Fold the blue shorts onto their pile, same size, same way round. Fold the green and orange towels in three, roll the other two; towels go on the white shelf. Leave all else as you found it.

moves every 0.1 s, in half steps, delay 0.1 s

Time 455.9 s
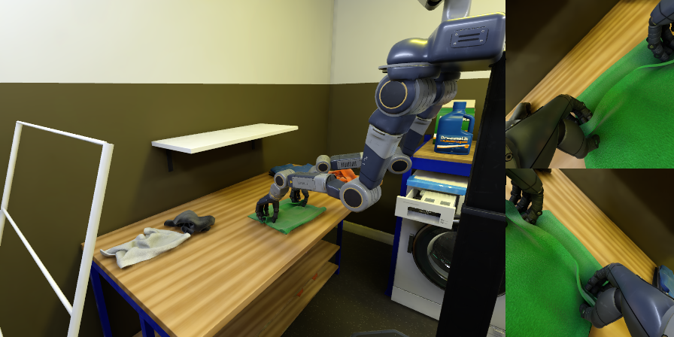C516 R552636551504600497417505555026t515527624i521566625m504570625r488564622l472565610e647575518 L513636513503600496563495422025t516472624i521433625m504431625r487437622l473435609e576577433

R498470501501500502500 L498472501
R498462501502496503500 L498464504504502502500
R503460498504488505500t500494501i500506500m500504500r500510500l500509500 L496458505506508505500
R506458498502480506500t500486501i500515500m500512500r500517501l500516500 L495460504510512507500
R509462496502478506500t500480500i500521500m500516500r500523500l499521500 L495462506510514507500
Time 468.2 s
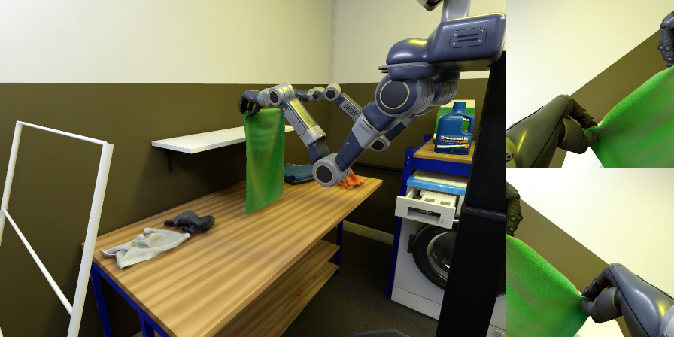C516 R532522575437571531436430531000t515534624i521550625m505549626r488547622l473549609e639556544 L493522530461571558540570441002t515466625i522450626m505450626r487453622l472451610e559563451

hold
hold
hold
hold
hold
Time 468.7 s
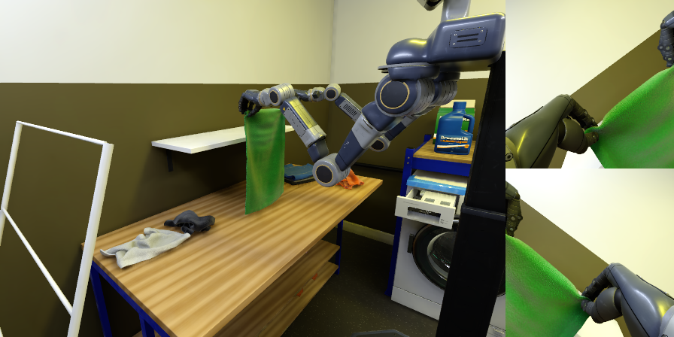C516 R532522575437571531436430531000t515534624i521550625m505549626r488547622l473549609e639556544 L493522530461571558540570441002t515466625i522450626m505450626r487453622l472451610e559563451

hold
hold
hold
hold
hold
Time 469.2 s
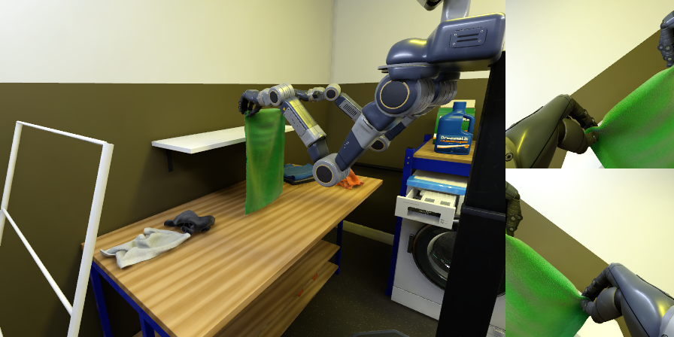C516 R532522575437571531436430531000t515534624i521550625m505549626r488547622l473549609e639556544 L493522530461571558540570441002t515466625i522450626m505450626r487453622l472451610e559563451

hold
hold
hold
hold
hold
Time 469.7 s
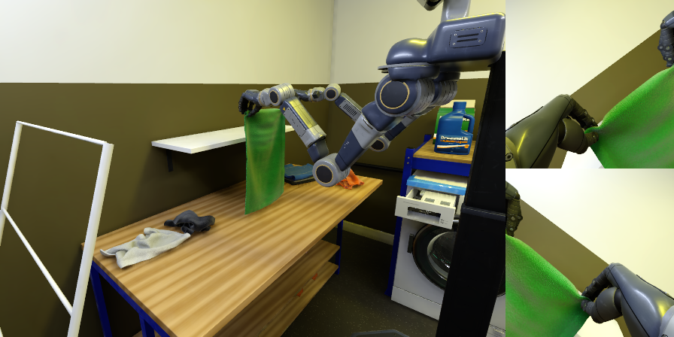C516 R532522575437571531436430531000t515534624i521550625m505549626r488547622l473549609e639556544 L493522530461571558540570441002t515466625i522450626m505450626r487453622l472451610e559563451

hold
hold
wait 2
B501500500
B508498500
B520496501
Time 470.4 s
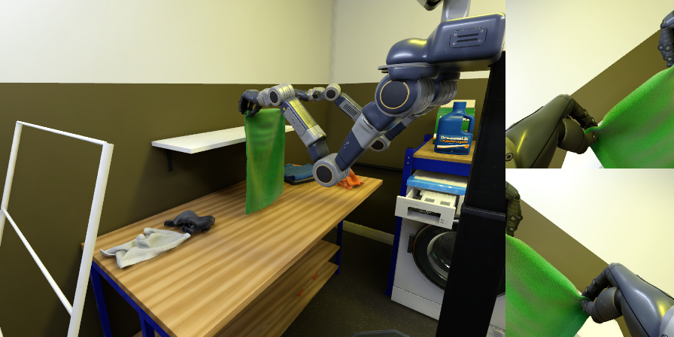C516 R532521575437571531436429531000t515534624i521550625m505549626r488547622l473549609e638556545 L493522530461571558540570441002t515466625i522450626m505450626r487453622l472451610e558563452

B528494501
L492506509500500500500 B527494501
L496502505 B517496501
hold
L517486480
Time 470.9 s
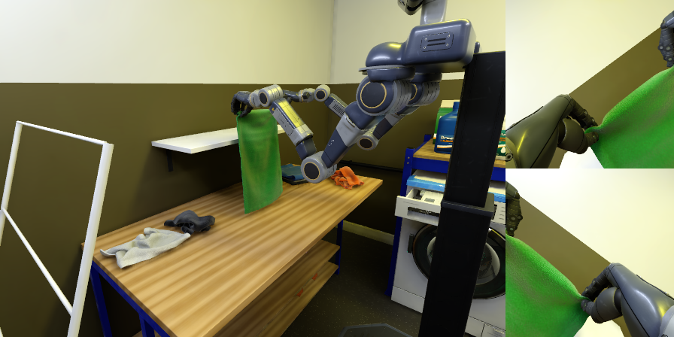C516 R523524587437572530436430531000t515534624i521550625m505549626r488547622l473549609e632557554 L483523542461572558540570441002t515466625i522450626m505450626r487453622l472451610e551564460

hold
hold
hold
hold
hold
